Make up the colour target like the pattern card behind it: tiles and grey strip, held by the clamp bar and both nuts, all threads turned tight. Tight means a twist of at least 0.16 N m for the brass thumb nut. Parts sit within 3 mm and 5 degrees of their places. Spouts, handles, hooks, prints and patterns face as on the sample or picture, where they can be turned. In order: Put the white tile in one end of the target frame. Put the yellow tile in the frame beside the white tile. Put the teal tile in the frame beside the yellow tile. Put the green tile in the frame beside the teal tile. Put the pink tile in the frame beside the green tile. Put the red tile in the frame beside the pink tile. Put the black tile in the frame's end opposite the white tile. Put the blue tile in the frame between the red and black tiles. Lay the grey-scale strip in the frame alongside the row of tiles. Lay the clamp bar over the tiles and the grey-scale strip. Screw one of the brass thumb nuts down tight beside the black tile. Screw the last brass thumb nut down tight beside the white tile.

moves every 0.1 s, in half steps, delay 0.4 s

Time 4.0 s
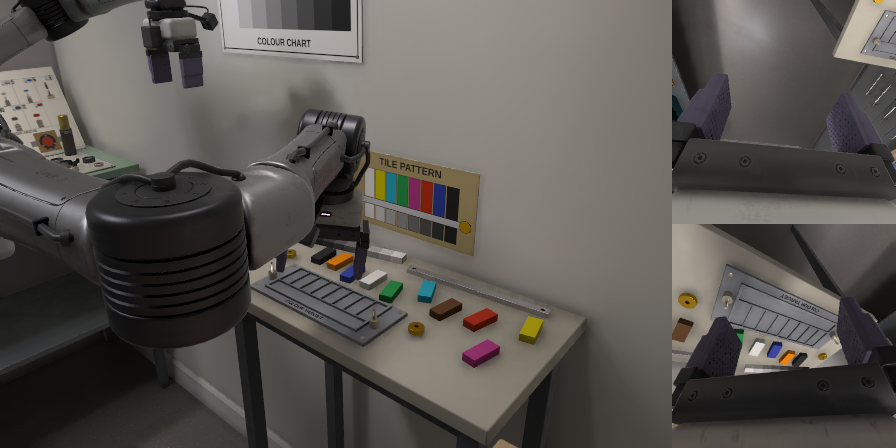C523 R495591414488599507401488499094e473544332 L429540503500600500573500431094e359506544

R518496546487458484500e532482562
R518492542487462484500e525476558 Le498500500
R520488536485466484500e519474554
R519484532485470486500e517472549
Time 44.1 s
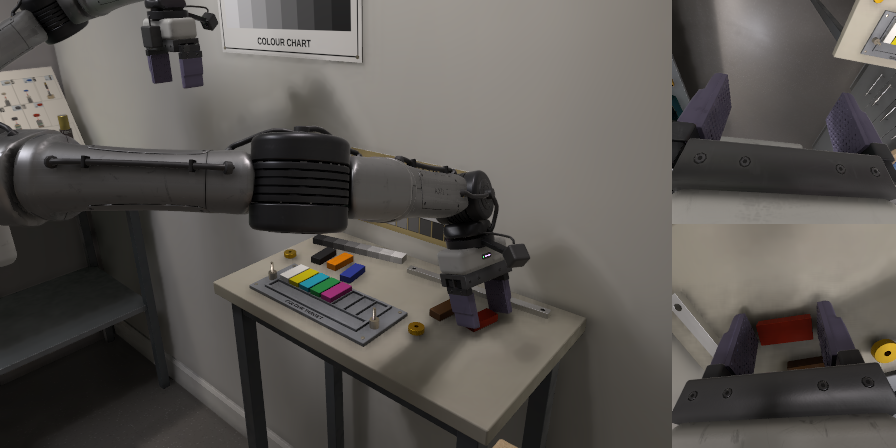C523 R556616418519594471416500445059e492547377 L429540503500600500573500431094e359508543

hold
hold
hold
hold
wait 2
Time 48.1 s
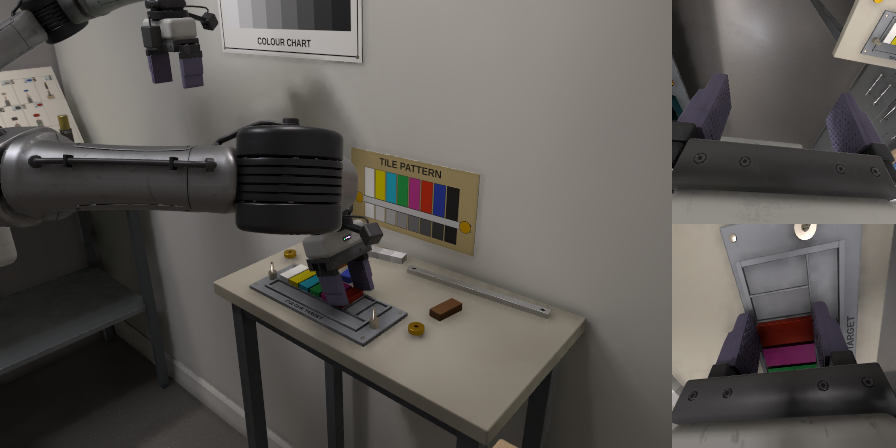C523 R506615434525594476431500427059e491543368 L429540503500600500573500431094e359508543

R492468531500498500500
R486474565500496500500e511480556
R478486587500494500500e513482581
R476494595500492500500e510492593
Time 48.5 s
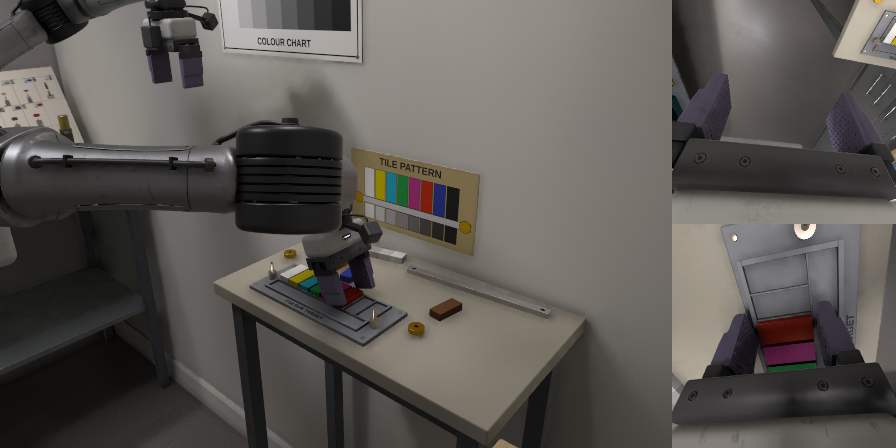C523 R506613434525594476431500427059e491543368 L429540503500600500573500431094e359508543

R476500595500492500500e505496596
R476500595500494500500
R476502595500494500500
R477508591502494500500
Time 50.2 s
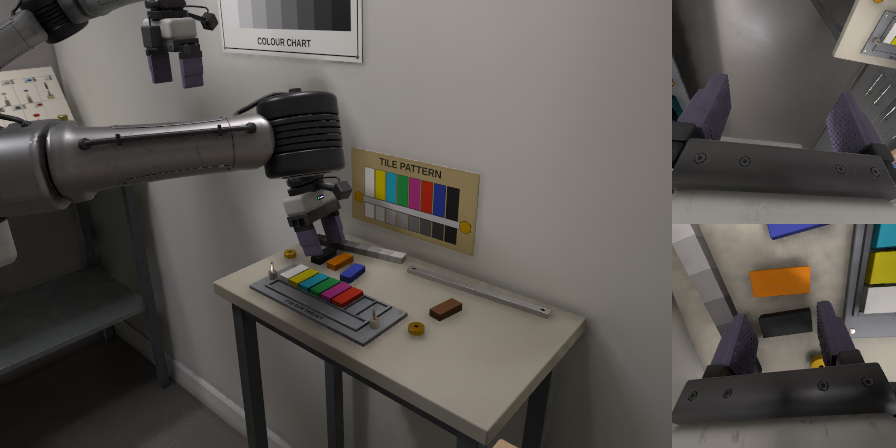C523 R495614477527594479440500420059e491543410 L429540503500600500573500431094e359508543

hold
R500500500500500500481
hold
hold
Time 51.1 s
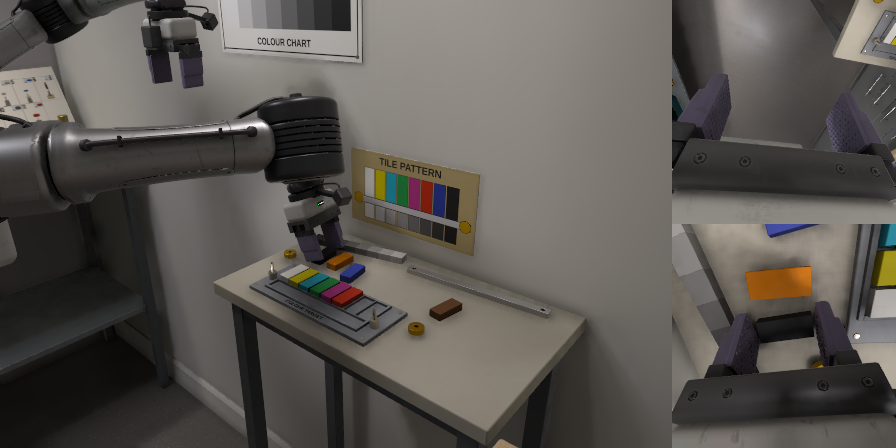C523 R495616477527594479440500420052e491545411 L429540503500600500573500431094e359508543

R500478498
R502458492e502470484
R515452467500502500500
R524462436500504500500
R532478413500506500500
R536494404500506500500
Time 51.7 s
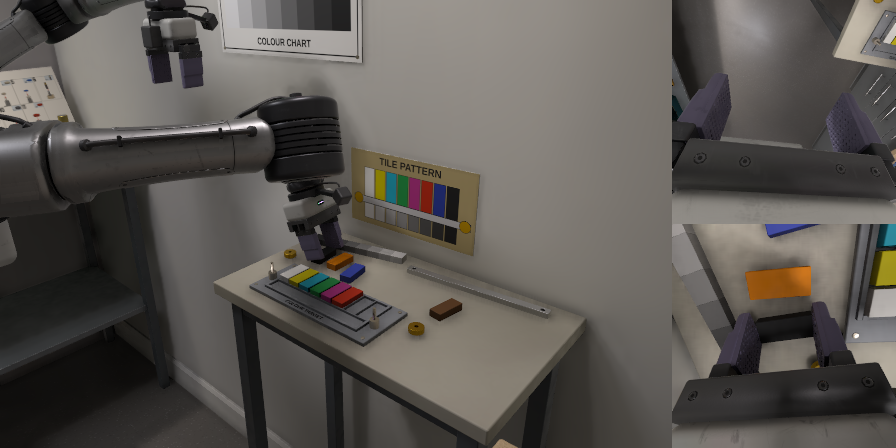C523 R495615477527594479440500420051e491544410 L429540503500600500573500431094e359508543

R539500402500506500500
R537500402498506500500e496500408
R537500400498506500500e490496407
R537502402500508500500
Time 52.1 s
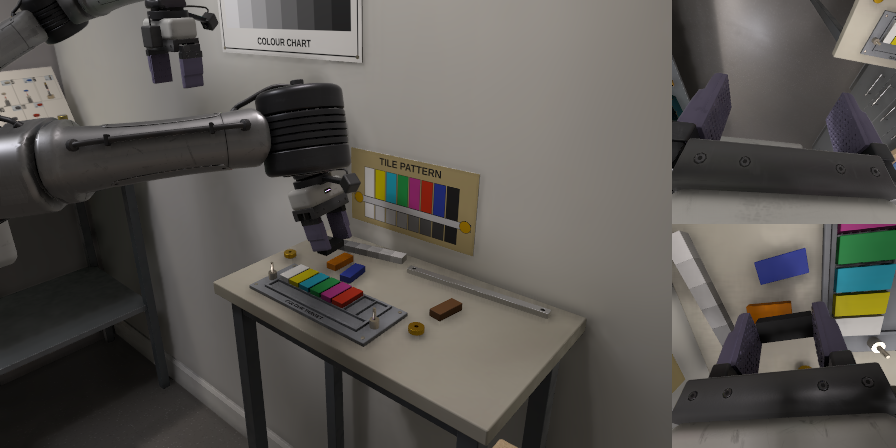C523 R500607465527594479438500422051e493539397 L429540502500600500573500431094e359508543

R536508406
R531514417500506500500
R521524448
R510530478
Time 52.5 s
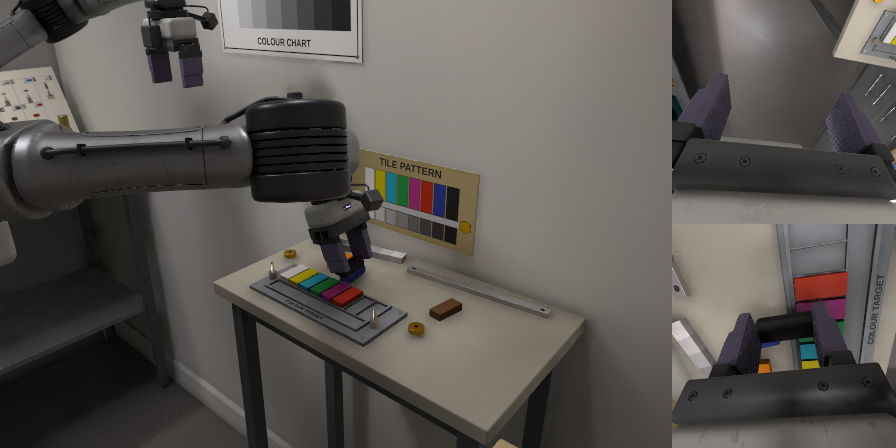C523 R508606444526594478434500425051e492539376 L429539503500600500573500431094e359507543

R503520495
hold
hold
hold
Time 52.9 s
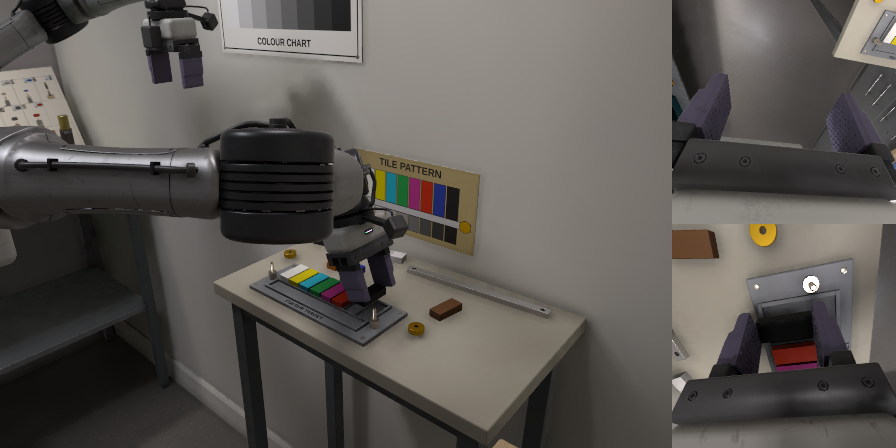C523 R515611426525594477431500428051e488543361 L429540502500600500573500431094e359508543

hold
hold
R500504500
R498510500
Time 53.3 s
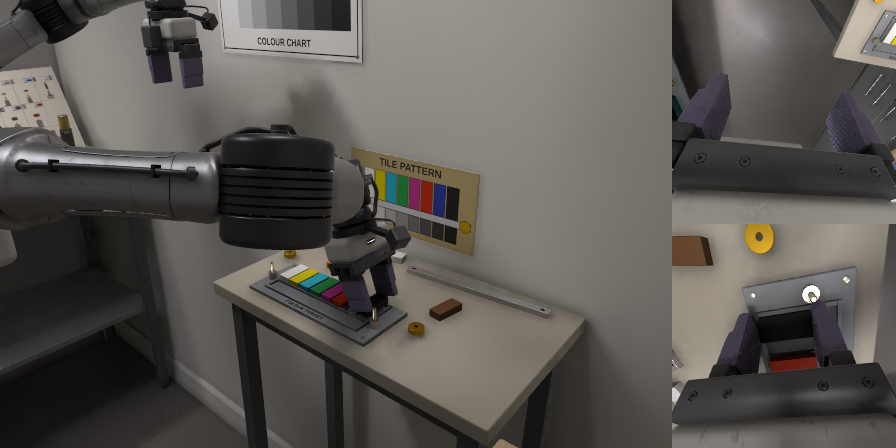C523 R515612426525594477431500427051e488543361 L429540503500600500573500431094e359508543

R498512500
R500510500
R500506500
R500502500
hold
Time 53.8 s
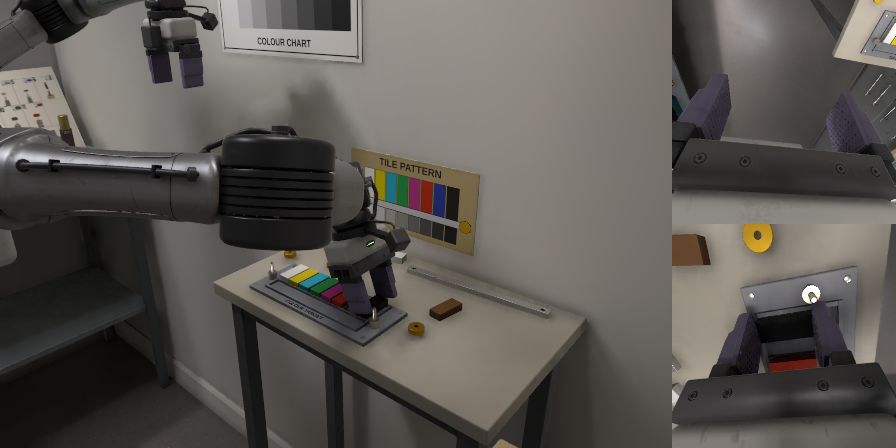C523 R515614426525594477431501428051e488543361 L429540503500600500573500431094e359508543

hold
R500502500500500500510
R500502500500500500509
hold
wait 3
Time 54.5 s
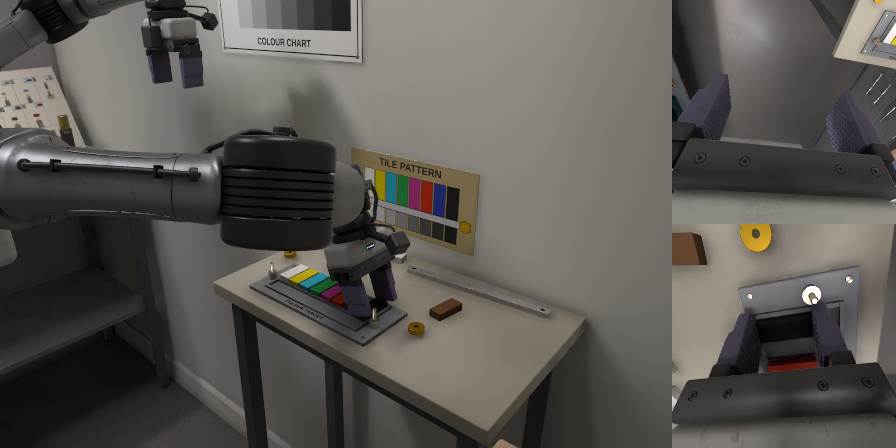C523 R515614426525594477431500428051e489544361 L429540503500600500573500431094e359508543

R500490502
R501470504
R498460524500496500500
R491468560500492500500e513480548
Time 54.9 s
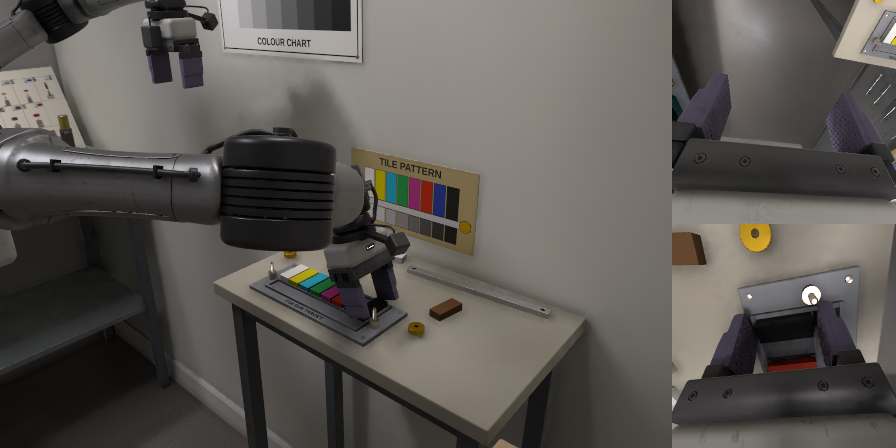C523 R515615426525594477431500427059e489544361 L429540503500600500573500431094e359508543

R486480591500488500500e520480579
R483492603500486500500e519488591
R484504599500486500500e514492594
R485514595500488500500
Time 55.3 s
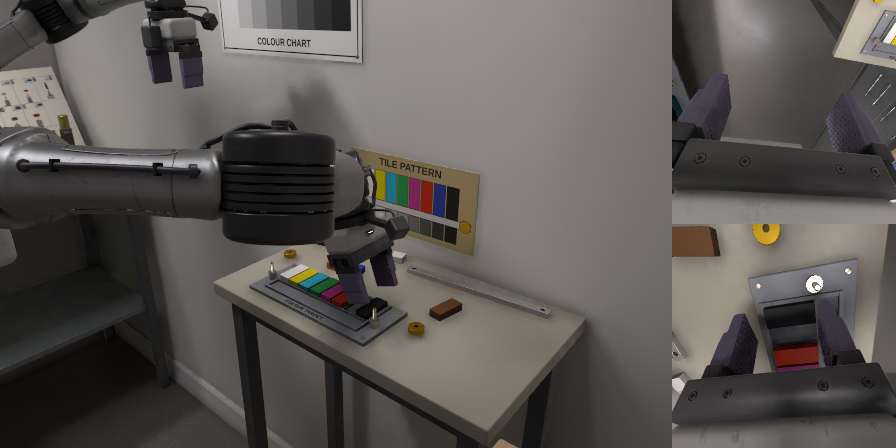C523 R514609429525594477433500426060e489542362 L429540502500600500573500431094e359508543

R488520573500490500500
R494528542
R499526514500498500500
R500514502
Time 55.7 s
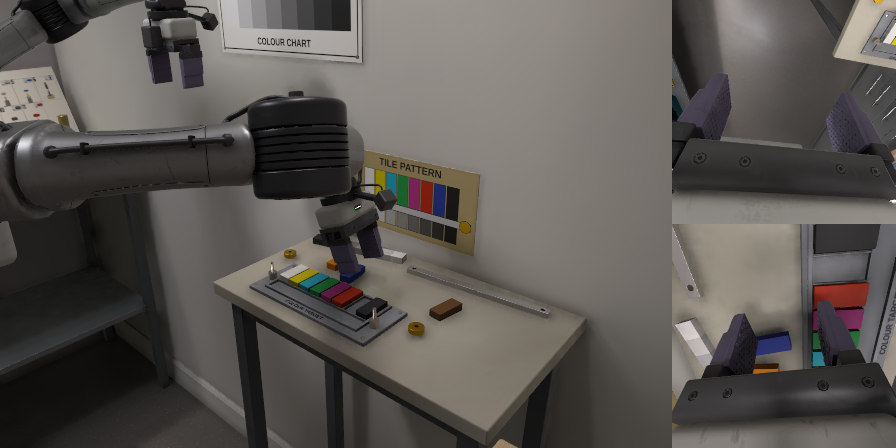C523 R511608451528594479440500420060e492539380 L429540503500600500573500431094e359508543

hold
hold
hold
R500508500
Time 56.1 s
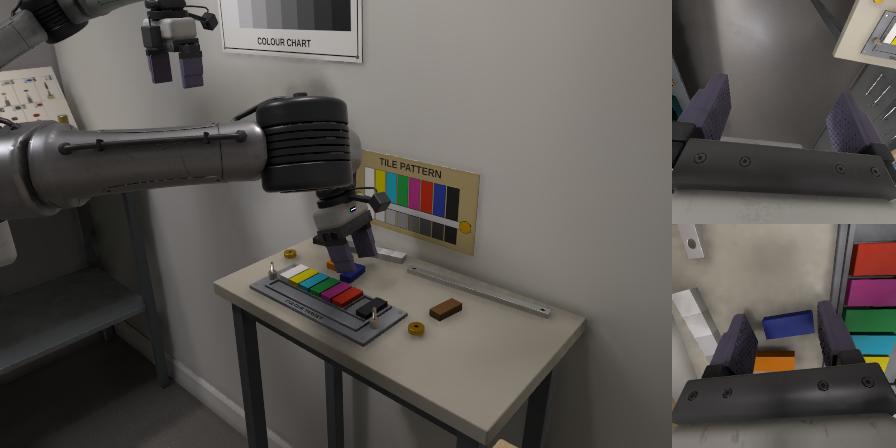C523 R510613459528594480443500418060e493541391 L429540502500600500573500431094e359508543

R500516500500498500500
R498516500
R498510500
R500506500
hold
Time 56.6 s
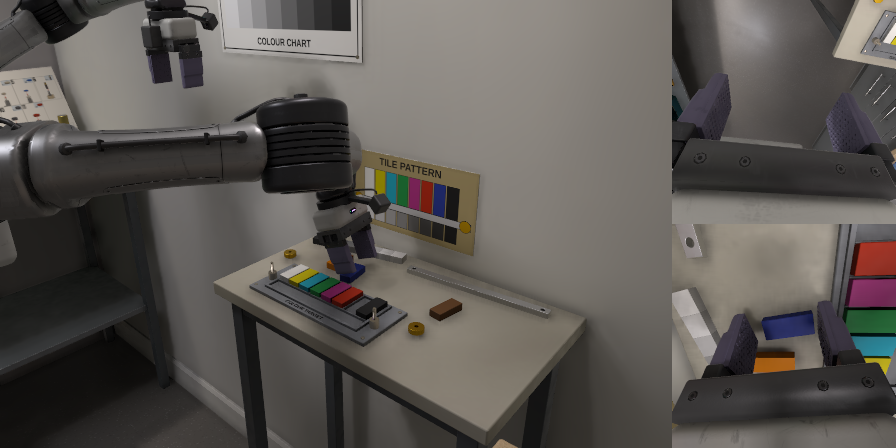C523 R510614459528594480443500418060e493542392 L429540503500600500573500431094e359508543

hold
R500500500500500500481
hold
hold
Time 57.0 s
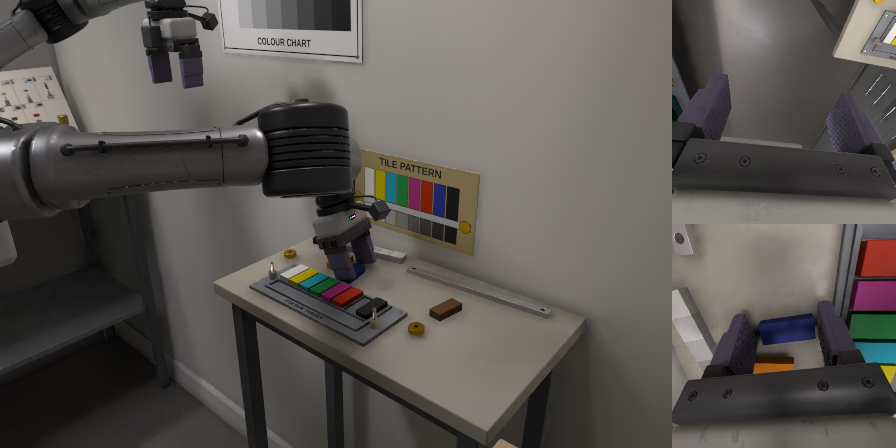C523 R509616459528594481444500417060e493543392 L429540503500600500573500431094e359508543

hold
hold
hold
hold
hold
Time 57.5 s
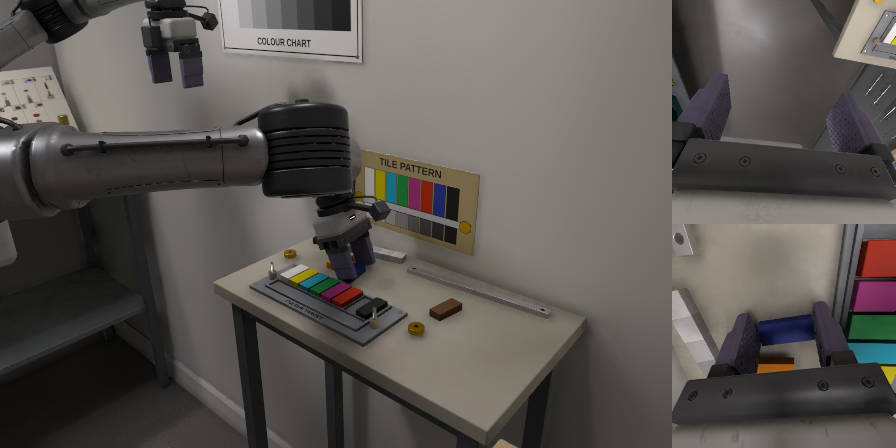C523 R509616459528594481444500417052e493543392 L429540503500600500573500431094e359508543

R500480500
R500462494500502500500
R502456467500506500500
R505464439500510500500
R504478417500512500500
R505494406500514500500
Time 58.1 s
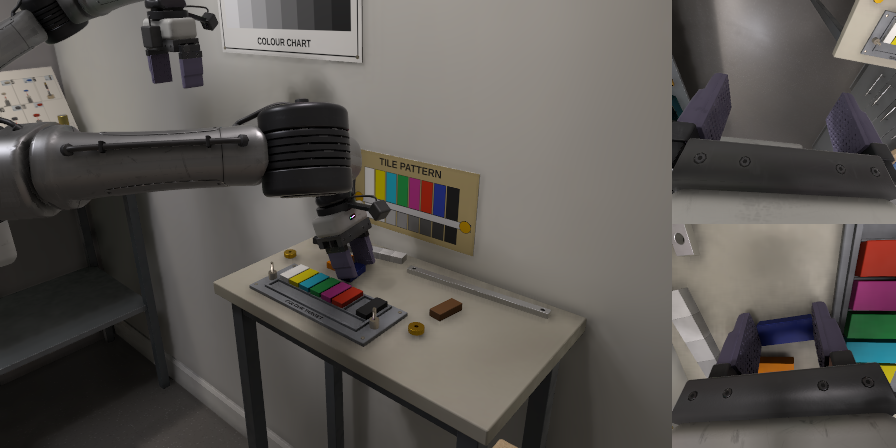C523 R509615459528594481444500417051e493543392 L429540503500600500573500431094e359508543

R503506404500514500500e485500418
R502512416500514500500e484504430
R503520445
R502526476498504501500
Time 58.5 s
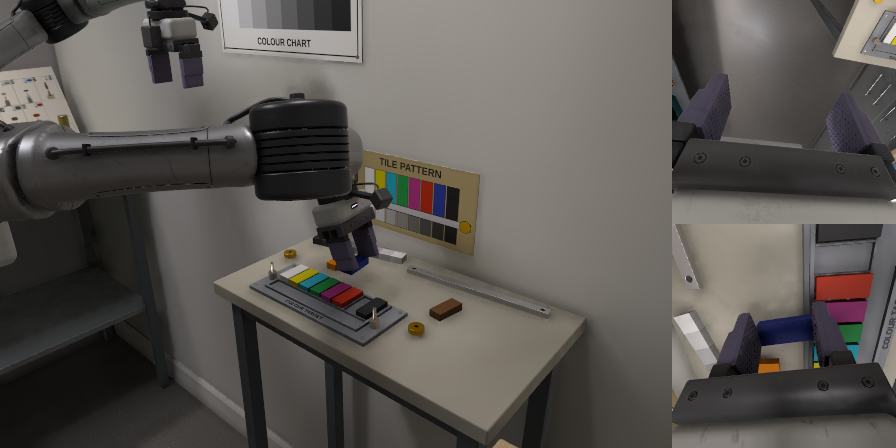C523 R510607448527594479439500421051e492540379 L429540503500600500573500431094e359508543

R501520494
hold
R500500500
hold
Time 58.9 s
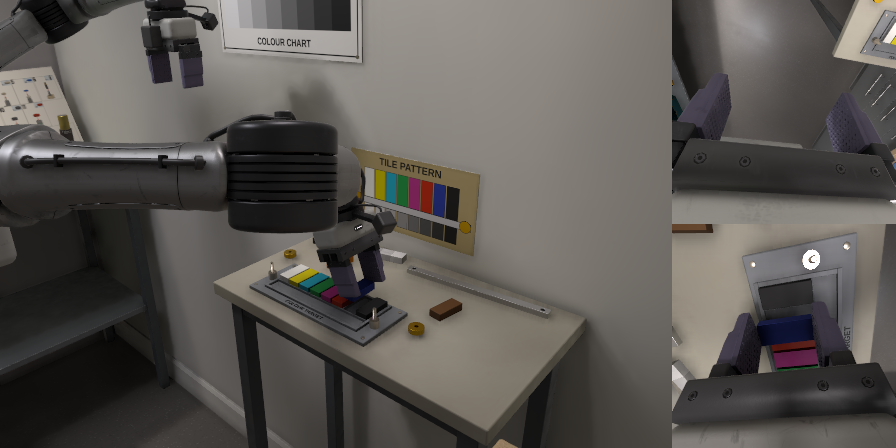C523 R511610430525594477432501427051e489541364 L429540502500600500573500431094e359508543

hold
hold
R500504500
R500508502502500499500
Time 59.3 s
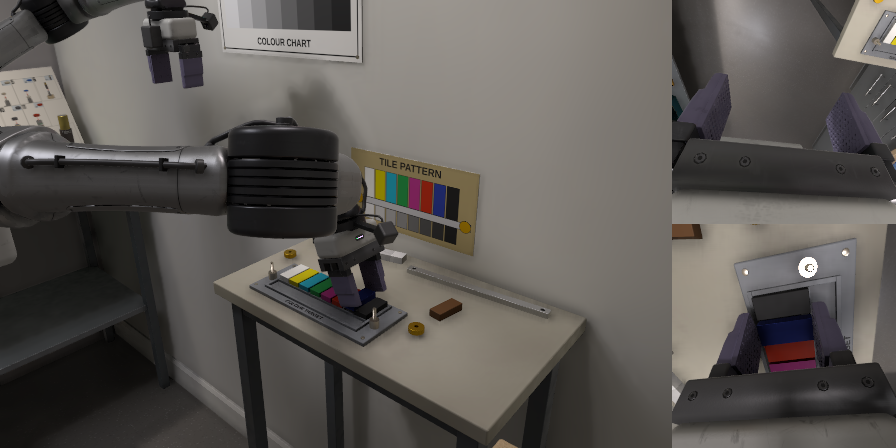C523 R511612429525594476431499427051e489542364 L429540503500600500573500431094e359508543

R500510502
R500510500500500500500
hold
R500502500
hold
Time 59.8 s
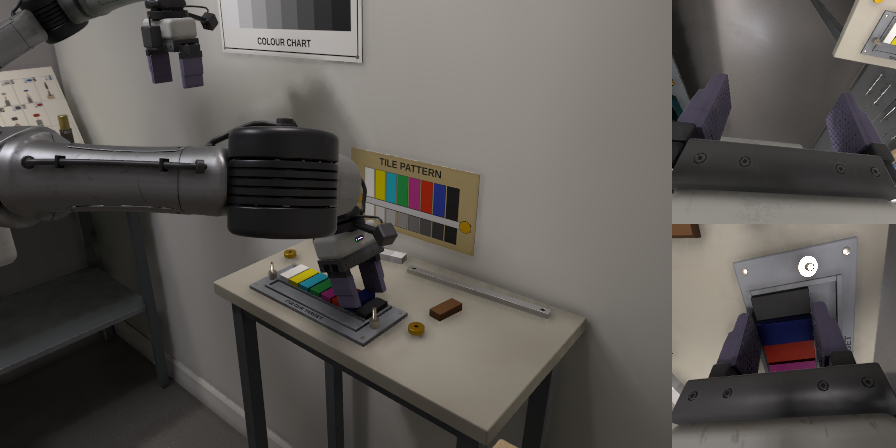C523 R511613430525594477431500427051e489542364 L429540503500600500573500431094e359508543

hold
R500500500500500500510
R500500500500500500508
hold
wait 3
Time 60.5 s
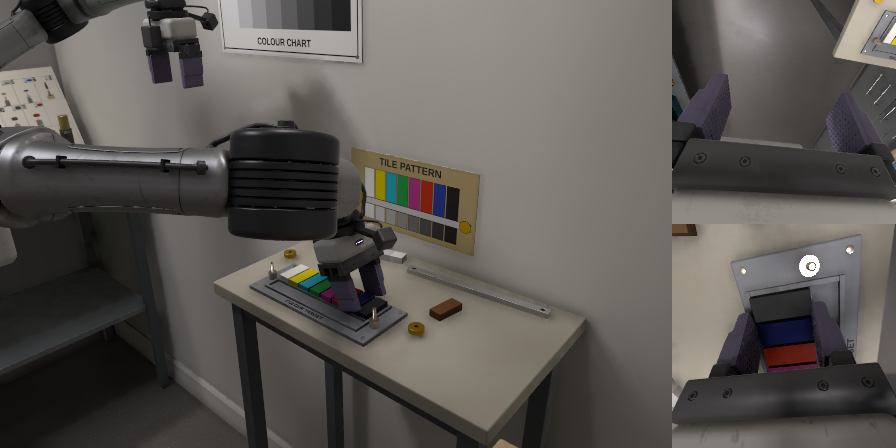C523 R511614430525594477431500427051e490543364 L429540503500600500573500431094e359508543

R499490504
R500472510
R496466532503496505500
R490476565508492510500
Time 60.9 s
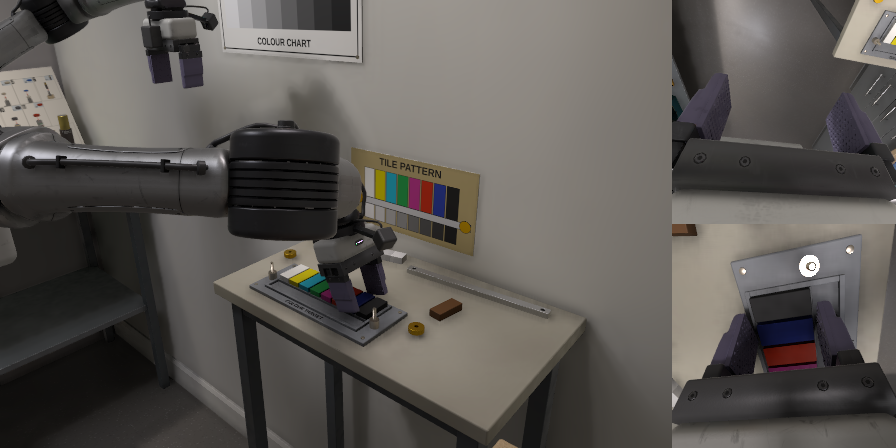C523 R511614430525594477431500427059e490543364 L429540503500600500573500431094e359508543

R485488593509490515492
R484496605511490515500e514494584
R484498605511490515500e510496583
R485500603511490515500e506502582
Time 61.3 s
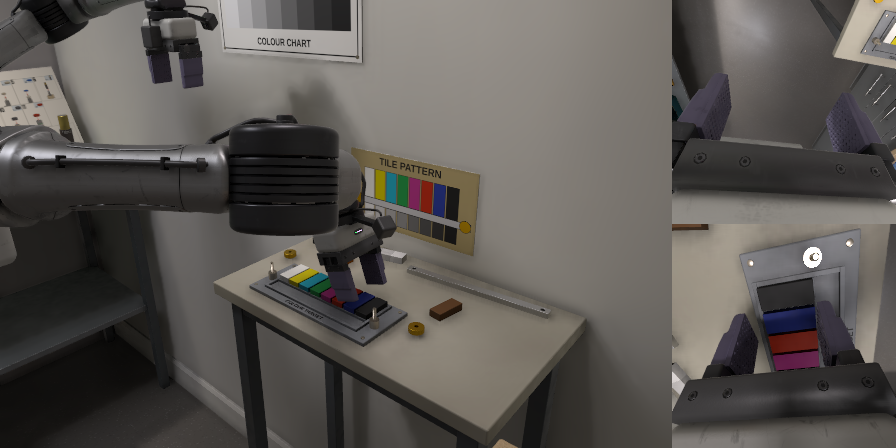C523 R510610433524594478432500427059e490542366 L429540502500600500573500431094e359508543

R485502603511490515500e502502583
R485502603513488514500
R485504601513488514500
R484510597511490513500
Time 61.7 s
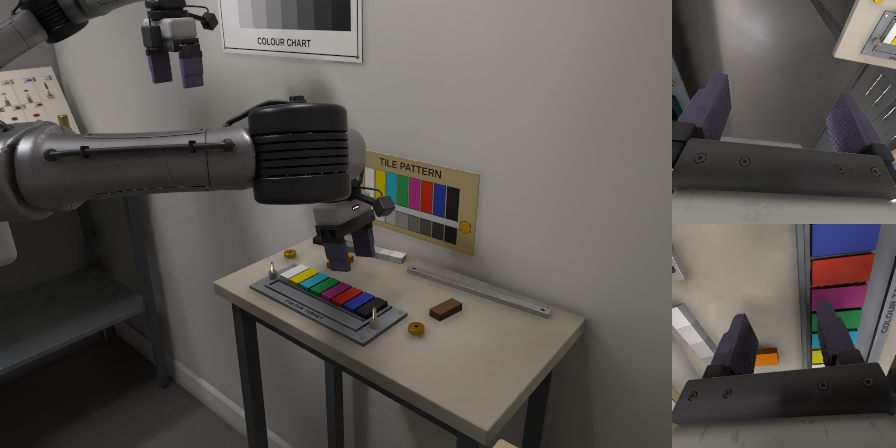C523 R507608454515598486438498422056e493540382 L429540503500600500573500431094e359507543

R487520575510492509500
R493528544507496504500
R498526516501498502500
hold
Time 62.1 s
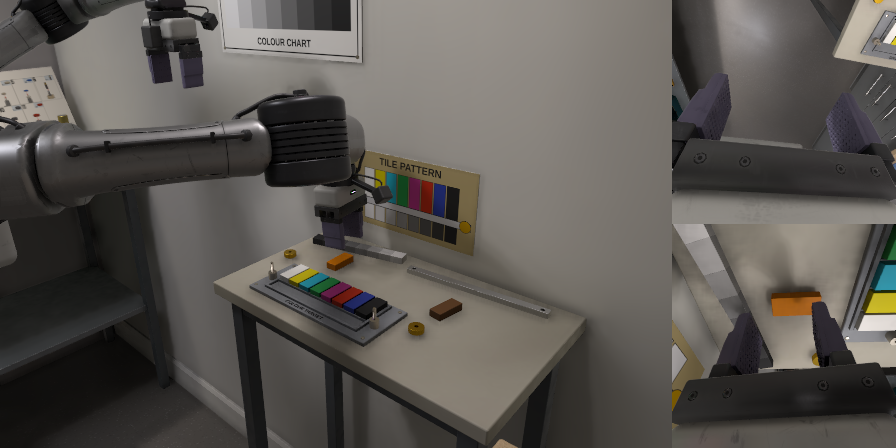C523 R504609477505600495445499417051e493542400 L429540503500600500573500431094e359508543

hold
hold
hold
R500504500
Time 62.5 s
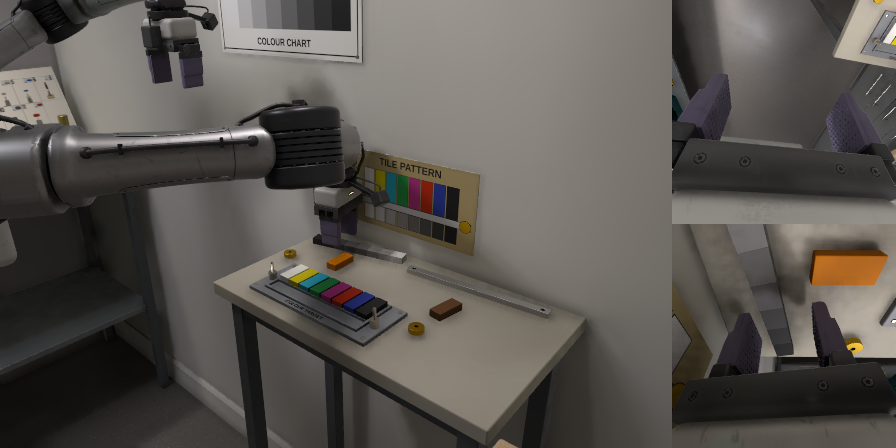C523 R502614488500600500448500414051e491547410 L429540502500600500573500431094e359508543

R500508502
R498514500
R498516500
R500512500
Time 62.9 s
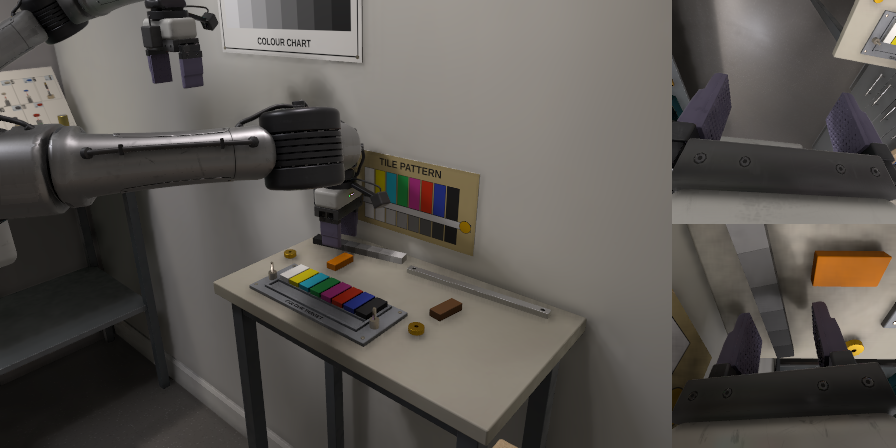C523 R502614488500600500448500414051e491547410 L429540503500600500573500431094e359508543

hold
hold
R500500498502500500460
hold
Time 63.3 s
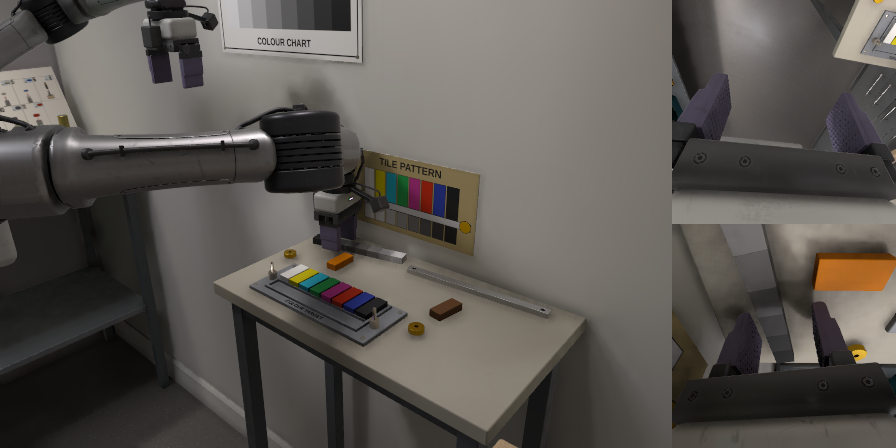C523 R502617488500600500448500414051e491548410 L429540503500600500573500431094e359508543

hold
hold
hold
R500500500
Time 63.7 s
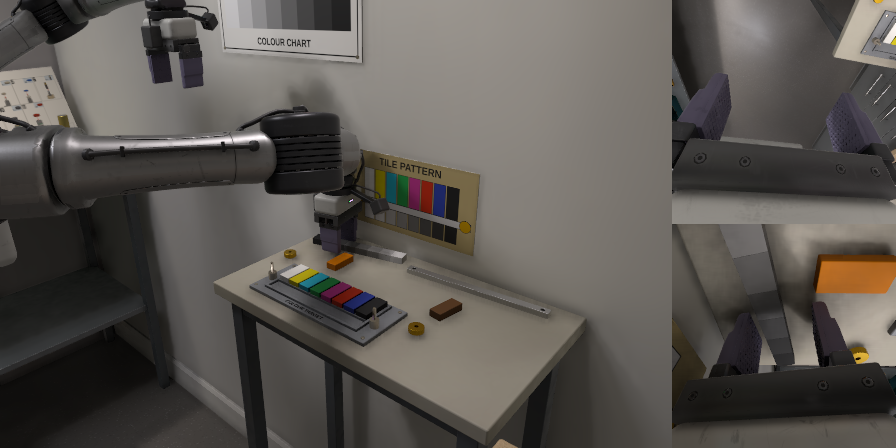C523 R502617488500600500448500414051e491549410 L429540503500600500573500431094e359508543

hold
hold
hold
hold
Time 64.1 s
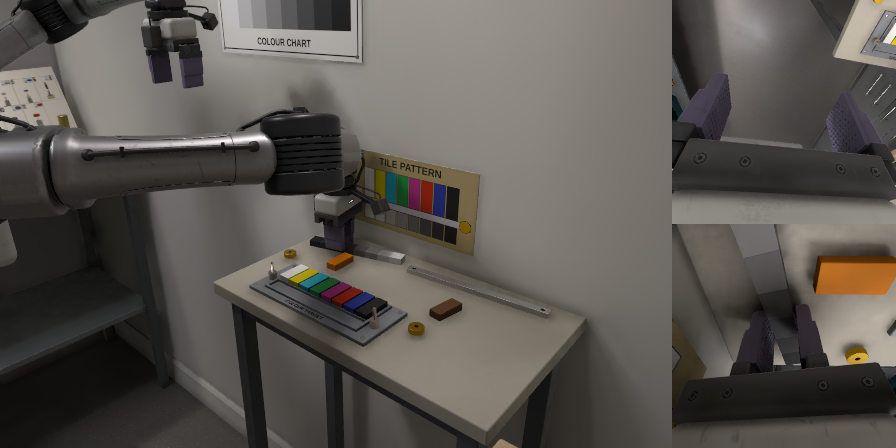C523 R502617488500600500448500414022e491549410 L429540503500600500573500431094e359508543

R500480500
R499458498500506500500e501472494 Le500498500
R500448482500532498500
R499452463500560498500
R496470450502578499500
R495486447502586499500e506486444
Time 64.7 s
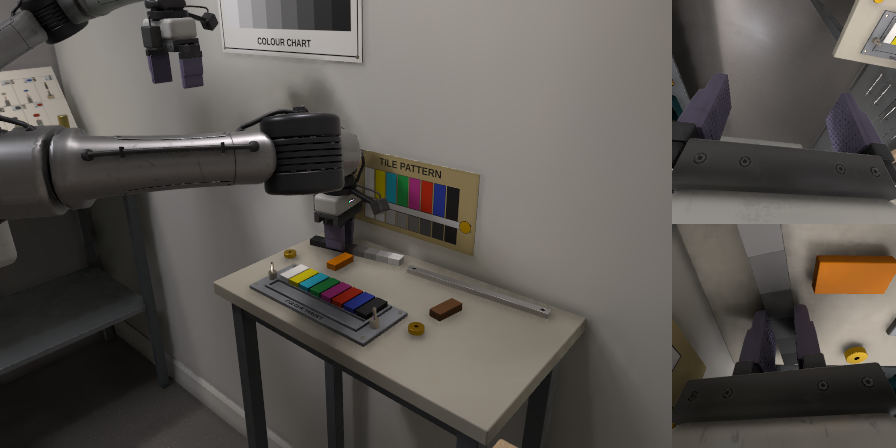C523 R502616488500600500448500414021e491548409 L429540503500600500573500431094e359508543

R495496445502588499500e504488443
R497498446504590499500e502494441
R497500444504590499500e500496440
R496500443504590501500e498498440
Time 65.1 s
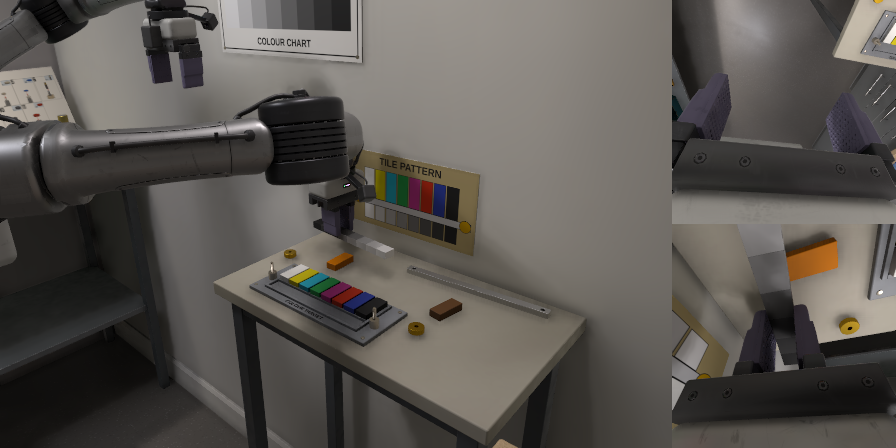C523 R501606481501600501420502440021e492542401 L429540503500600500573500431094e359507543

R495500445504590501500e497500439
R495500445506590501500e495504445
R497500446506590501500e493504445
R497498446506590501500e491504444
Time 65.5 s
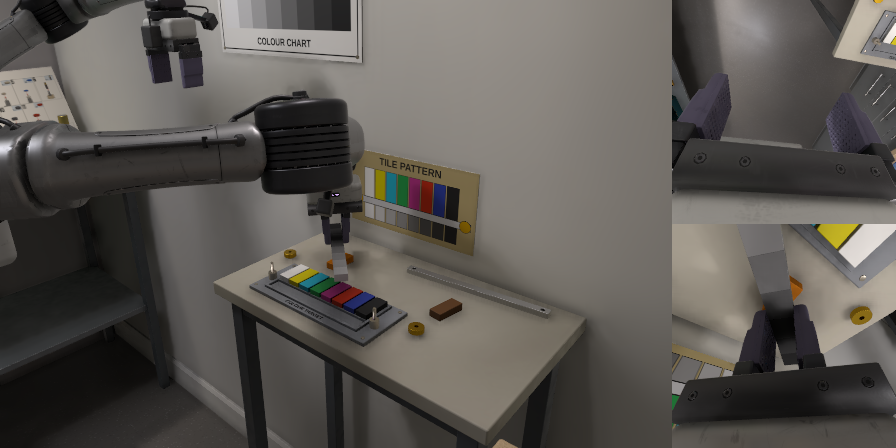C523 R500606469503600503400503503021e493541388 L429540503500600500573500431094e359507543

R496498443505590503500e488506439
R496500443507590504500e486504441
R495500445507590504500
R495500445507590504500
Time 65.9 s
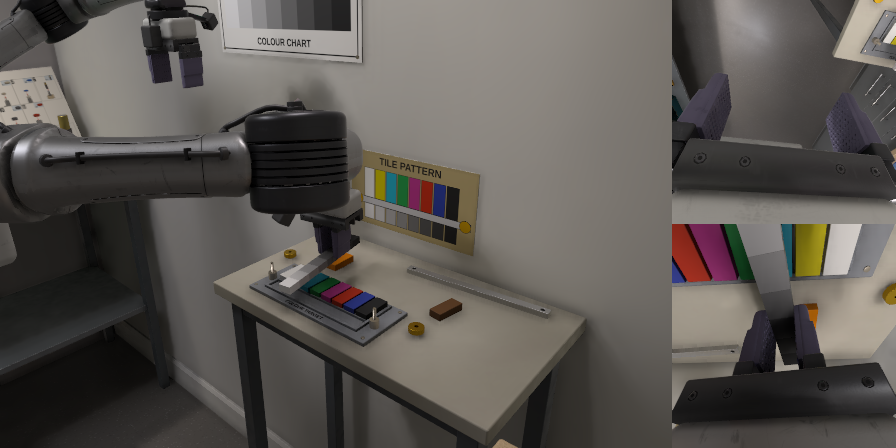C523 R499606457505600505424501565021e492541375 L429540503500600500573500431094e359507543

R497500446507588504500
R495502445507588504500
R495510445507588504500
R496520450507582504500
